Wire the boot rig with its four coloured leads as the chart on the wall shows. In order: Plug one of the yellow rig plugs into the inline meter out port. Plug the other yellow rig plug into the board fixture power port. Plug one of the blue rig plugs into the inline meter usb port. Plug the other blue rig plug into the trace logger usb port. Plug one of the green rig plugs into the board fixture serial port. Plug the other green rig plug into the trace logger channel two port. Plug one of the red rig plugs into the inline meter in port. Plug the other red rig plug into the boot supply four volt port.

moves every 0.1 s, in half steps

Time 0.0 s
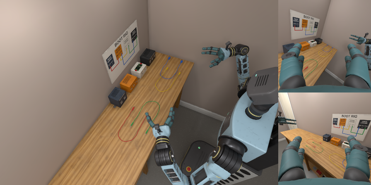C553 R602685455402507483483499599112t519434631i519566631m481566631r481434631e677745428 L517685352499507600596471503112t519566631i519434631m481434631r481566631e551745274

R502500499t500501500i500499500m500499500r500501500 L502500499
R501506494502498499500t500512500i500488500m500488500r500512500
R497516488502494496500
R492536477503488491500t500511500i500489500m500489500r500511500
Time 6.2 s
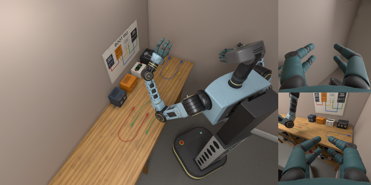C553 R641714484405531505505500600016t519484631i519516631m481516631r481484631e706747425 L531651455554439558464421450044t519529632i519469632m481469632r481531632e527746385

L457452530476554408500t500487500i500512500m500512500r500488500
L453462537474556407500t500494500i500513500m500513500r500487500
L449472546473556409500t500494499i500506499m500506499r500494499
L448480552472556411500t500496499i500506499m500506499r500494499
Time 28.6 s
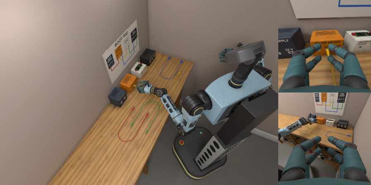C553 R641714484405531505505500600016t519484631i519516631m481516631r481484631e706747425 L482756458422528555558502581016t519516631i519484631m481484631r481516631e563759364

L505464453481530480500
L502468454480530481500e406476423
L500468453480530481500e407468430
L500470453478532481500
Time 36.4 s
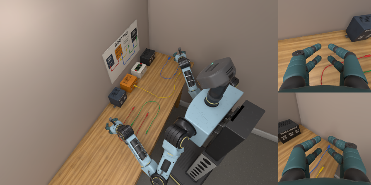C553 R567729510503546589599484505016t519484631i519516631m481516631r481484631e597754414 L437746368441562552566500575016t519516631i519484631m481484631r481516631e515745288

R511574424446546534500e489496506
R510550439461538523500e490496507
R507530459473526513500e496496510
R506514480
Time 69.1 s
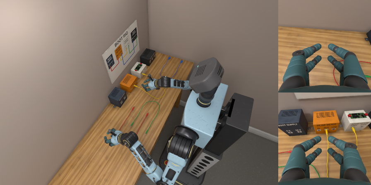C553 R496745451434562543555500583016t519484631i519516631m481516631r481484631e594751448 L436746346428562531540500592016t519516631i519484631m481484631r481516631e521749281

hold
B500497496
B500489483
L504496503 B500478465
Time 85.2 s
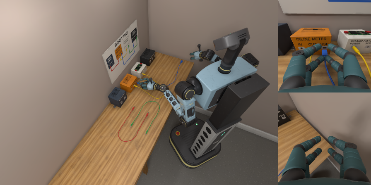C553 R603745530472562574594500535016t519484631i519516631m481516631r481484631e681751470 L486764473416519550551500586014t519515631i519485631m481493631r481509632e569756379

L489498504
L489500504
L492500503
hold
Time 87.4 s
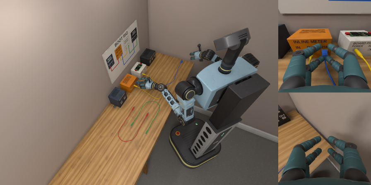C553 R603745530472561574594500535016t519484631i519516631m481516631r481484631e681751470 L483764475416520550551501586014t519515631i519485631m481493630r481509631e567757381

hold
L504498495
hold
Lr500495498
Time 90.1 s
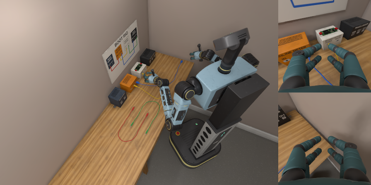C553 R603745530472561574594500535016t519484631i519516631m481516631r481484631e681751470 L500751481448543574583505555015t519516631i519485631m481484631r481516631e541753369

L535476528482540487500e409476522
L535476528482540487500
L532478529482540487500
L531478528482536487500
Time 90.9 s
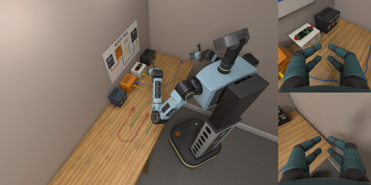C553 R603745530472562574594500535016t519484631i519516631m481516631r481484631e681750469 L511745490485561578598500518015t519516631i519485631m481484631r481516631e519747379

hold
L500500500
hold
B500500501
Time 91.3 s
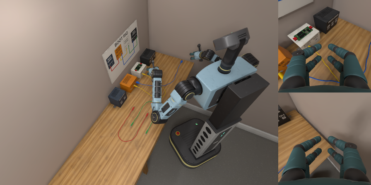C553 R603745530472562574594500535016t519484631i519516631m481516631r481484631e681750469 L511745490486561578598500518015t519516631i519485631m481484631r481516631e519747379

B498504510
B495510525
B491516542
B488520555
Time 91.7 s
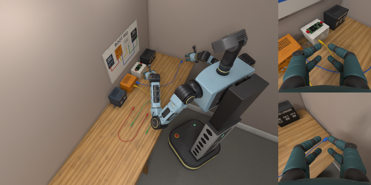C553 R588746524465562571590500544016t519484631i519516631m481516631r481484631e673750470 L500745475479562576596500527015t519516631i519485631m481484631r481516631e518747369

B487523562
B487523562
B488521557
B490517547
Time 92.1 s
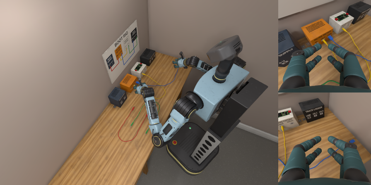C553 R560745506453561564581500559016t519484631i519516631m481516631r481484631e653750470 L482746443466561571590499544015t519516631i519485631m481484631r481516631e520747341

B493511531
B497505514
B499504511
B499509523
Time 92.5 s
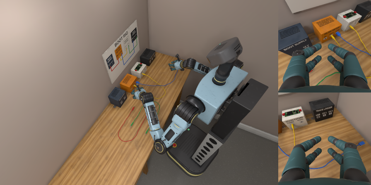C553 R552746501450562561577500564016t519484631i519516631m481516631r481484631e646750469 L478745433461562569587500549015t519516631i519485631m481484631r481516631e522747332

B497516540
B495522553
B494526561
B494527563
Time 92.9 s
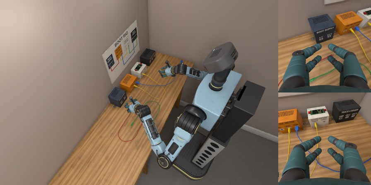C553 R531745484442562553567500574016t519484631i519516631m481516631r481484631e628750466 L467745406452561563579500561015t519516631i519485631m481484631r481516631e526747312

B495524558
B496519548
B497513533
B499506516
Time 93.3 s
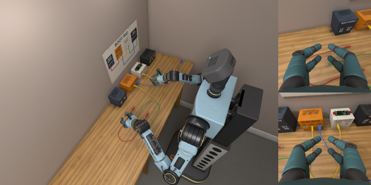C553 R511745463434562544555500583016t519484631i519516631m481516631r481484631e611750461 L461746376443561555569499572015t519516631i519485631m481484631r481516631e532747293

hold
hold
hold
hold
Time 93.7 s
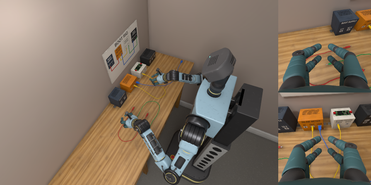C553 R512746464434562543555500584016t519484631i519516631m481516631r481484631e610750461 L461745377443561554569500572015t519516631i519485631m481484631r481516631e533747293

hold
hold
hold
R513500511500506500500t500499500i500501500m500501500r500499500
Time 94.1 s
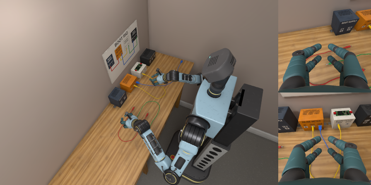C553 R512745464434562543555500583016t519484631i519516631m481516631r481484631e610750461 L461745377443561554569500573015t519516631i519485631m481484631r481516631e533747292

R525500525498512501500
R545502547497524499500
R562502567497534499500e537496506
R574504581496542497500e541494506
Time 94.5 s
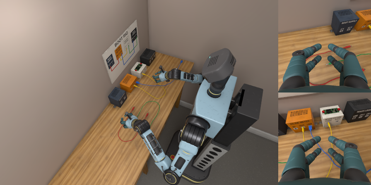C553 R520746473442563552567501574017t519483631i519517631m481517631r481483631e615750461 L461745377443561555569500572015t519516631i519485631m481484631r481516631e533747292

R580504589496544497500e543492505
R582504592496546497500e541494501
R585504593496548497500e538494500
R585504593496548497500e533494498
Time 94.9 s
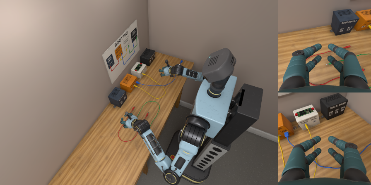C553 R535747490458565564585502553017t519483631i519517631m481517631r481483631e623749462 L461745377443561555569500572015t519516631i519485631m481484631r481516631e533747292

R585504593496548497500e529494499
R585504593496548497500e523496497
R584506591496548497500e517496498
R583506590498548496500e512498501
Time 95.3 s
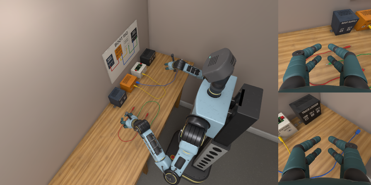C553 R550748506478567571596503527017t519483631i519517631m481517631r481483631e628748461 L461745377443561555569500572015t519516631i519485631m481484631r481516631e533747292

R583506590498548496500e506498503
R582506588499548498500
R581508586499548498500e483510489
R578512584499550498500e473514487
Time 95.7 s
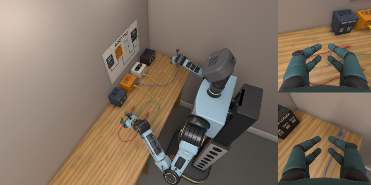C553 R564749522500569573600502498017t519483631i519517631m481517631r481483631e628748461 L461745377443561554569500572015t519516631i519485631m481484631r481516631e533747292

R574514581501548497500e459520481
R567520571504548495500e448522478
R559526562507546496500e440524472
R545534547511544494500e442520472
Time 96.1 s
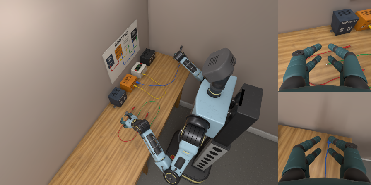C553 R575753534520568571596500473017t519483631i519517631m481517631r481483631e620752457 L461745377443561554569500573015t519516631i519485631m481484631r481516631e533747293

R531540533514540493500e447516471
R517536520514530493500e457512475
R509528509512520496500e468510478
R504516503508512498500
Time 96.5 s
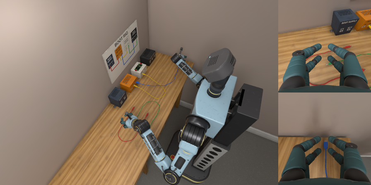C553 R580759539537561570589500454017t519483631i519517631m481517631r481483631e612754452 L461745377443561554569500573015t519516631i519485631m481484631r481516631e533747292

R502506499
hold
hold
hold
R503506501505500497500
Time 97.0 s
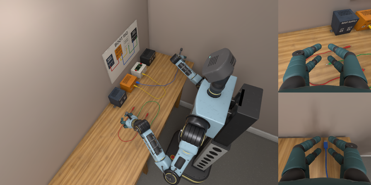C553 R580760539538560570588500452017t519483631i519517631m481517631r481483631e611755452 L461745377443561554569500573015t519516631i519485631m481484631r481516631e533747292

R504514500512500494500e501506479
R504524500523498488500e507510465
R506532499532498483500
R507540501536498479500
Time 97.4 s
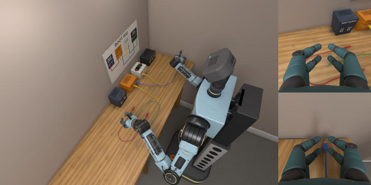C553 R581763539541549577588500453017t519483631i519517631m481517631r481483631e612756447 L461745377443561554569500573015t519516631i519485631m481484631r481516631e533747292

R508542503537498481500
R508542503532496483500
R505540502523498488500e504504482
R504530500514498493500e487506475
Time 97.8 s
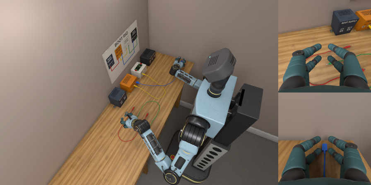C553 R582770540545527585589500454017t519483631i519517631m481517631r481483631e616757444 L461745377443561554569500573015t519516631i519485631m481484631r481516631e533747292

R502520499e480508474
Re485504485
R502506499
hold
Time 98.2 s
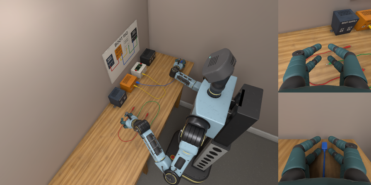C553 R582772540545524586589500454017t519483631i519517631m481517631r481483631e614757441 L461745377443561555569500573015t519516631i519485631m481484631r481516631e533747292

hold
R503504501t500505500i500495500m500495500r500505500
R503502501
Rt500505500i500495500r500506500
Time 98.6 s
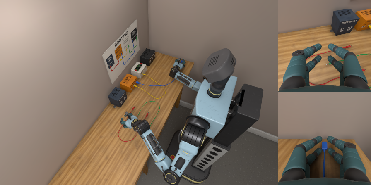C553 R582772540545524586589500454010t519487631i519513631m481515631r481485632e614757441 L461746377443561555569500573015t519516631i519485631m481484631r481516631e533747293

Rt500505500i500495500m500494500r500506500
Rt500505500i500495500m500494500r500507499
R502502499t500505500i500495500m500494500r500507499
Rt500505500i500495500m500494499r500507499
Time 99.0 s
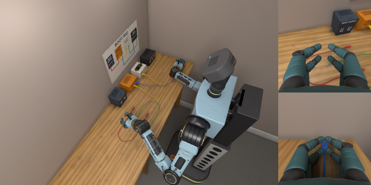C553 R582772540545524586589500454000t519493631i519508631m481511632r481490631e614757441 L461745377443561555569500573015t519516631i519485631m481484631r481516631e533747292

Ri500495500m500493499r500506499
Rt500505497i500492496m500489495r500509496
Rt500513494i500480490m500479490r500520490
Rt500519489i500471481m500469481r500529482
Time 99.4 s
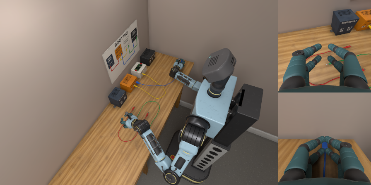C553 R582772540545524586589500454000t519495631i519506631m481508632r481493631e614757441 L461745377443561555569500573015t519516631i519485631m481484631r481516631e533747293

Rt500520488i500470480m500468479r500531479
Rt500520488
hold
Rt500519489m500468479
Rt500504497i500487493
Rt500489501i500505499m500479489r500520489
hold
Ri500506500
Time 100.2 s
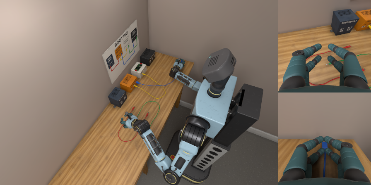C553 R582772540545524586589500454003t519488631i519507630m481508632r481493631e614757441 L461745377443561555569500573015t519516631i519485631m481484631r481516631e533747293

Ri500508501
hold
Rm500486493r500517492
hold
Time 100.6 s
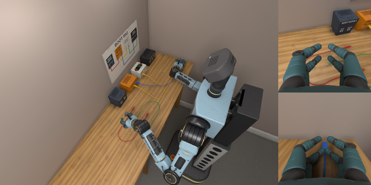C553 R582772540545524586589500454014t519485631i519515631m481509632r481493631e614757441 L461745377443561554569500573015t519516631i519485631m481484631r481516631e533747293

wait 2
R502492499
R502480499
R495462498498494501500
R487448498497488499500
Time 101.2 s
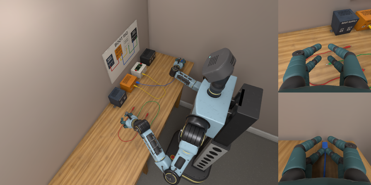C553 R581769540544525586589500455014t519485631i519515631m481509632r481493631e614758441 L461745377443561554569500573015t519516631i519485631m481484631r481516631e533747292

R475444495496478500500
R465450493494470501500
R456460494492464502500
R450470495491458500500
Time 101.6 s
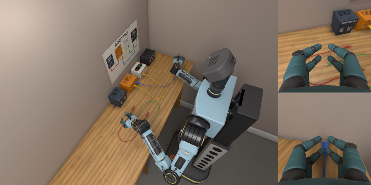C553 R575761539529529591595499470014t519485631i519515631m481509632r481493631e617757440 L461745377443561554569500573015t519516631i519485631m481484631r481516631e533747292

R449478493491456500500
R448482491491456500500e533494512
R448486491490456503500e533492516
R446488492492456502500e533490521
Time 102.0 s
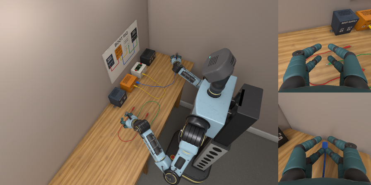C553 R565757538504534594600498497014t519485631i519515631m481509632r481493631e622757442 L461745377443561554569500573015t519516631i519485631m481484631r481516631e533747292

R448490491492456502500
R447490489494456501500
R446492488495454503500
R447496485496454502500
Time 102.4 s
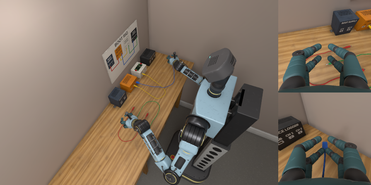C553 R554756537479538590597499524014t519485631i519515631m481509632r481493631e627755445 L461745377443561554569500573015t519516631i519485631m481484631r481516631e533747292

R447500485496454502500e538478534
R449502484499454503500e538474539
R448506482502454504500e537472541
R447508480502456504500
